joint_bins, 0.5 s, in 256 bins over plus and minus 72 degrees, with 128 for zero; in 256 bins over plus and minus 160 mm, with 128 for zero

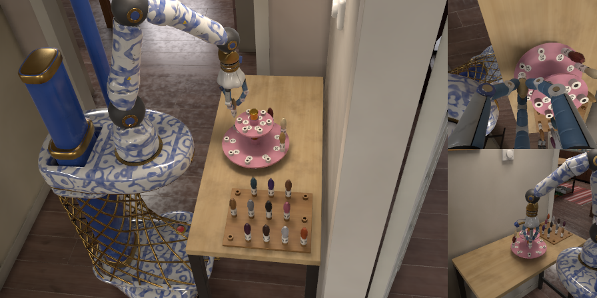R joints -26 9 6 124 -1 47 72, 355 184 984, 0 0 -100, 78 -63 0, 13, tips 0 -14 146, 12 8 146, -14 8 146. Torso joints 541. Base. Camera 601 -1028 2070, -16 67 -73, 99 15 -9

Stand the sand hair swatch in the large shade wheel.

127 133 128 131 127 120 128 1 128 128 128 128 128 128 128 128 128 128 128 128 128
